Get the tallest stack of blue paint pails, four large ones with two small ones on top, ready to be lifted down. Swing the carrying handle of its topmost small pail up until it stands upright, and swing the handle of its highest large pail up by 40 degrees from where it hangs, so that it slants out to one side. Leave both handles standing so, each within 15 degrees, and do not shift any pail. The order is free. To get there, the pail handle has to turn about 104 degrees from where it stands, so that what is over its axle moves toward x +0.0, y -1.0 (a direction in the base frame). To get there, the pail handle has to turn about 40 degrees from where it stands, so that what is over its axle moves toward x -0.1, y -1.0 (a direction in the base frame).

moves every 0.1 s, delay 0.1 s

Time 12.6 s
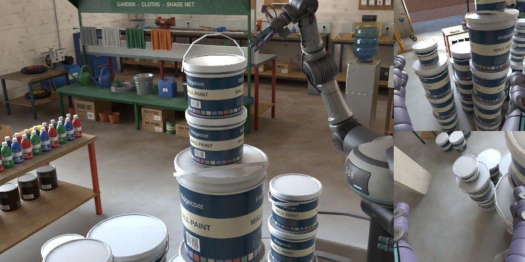C519 R534552574420560492516534593083t500450596i508549597m492549597e587576596 L595638460431507572572520567083t500550596i508451597m492451597e629588459

done
